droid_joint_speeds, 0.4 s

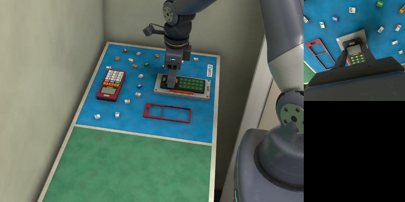R joints 45 43 95 0 41 135, 363 -304 34, 1 0 -100, 0 -100 0, 50. Torso joints 537. Base. Camera 318 643 772, 8 -74 -66, -99 -15 5

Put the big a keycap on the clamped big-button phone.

[0.06, 0.05, -0.27, 0.00, 0.22, -0.35, 0.76, 0.000, 0.000, 0.000, 0.000]
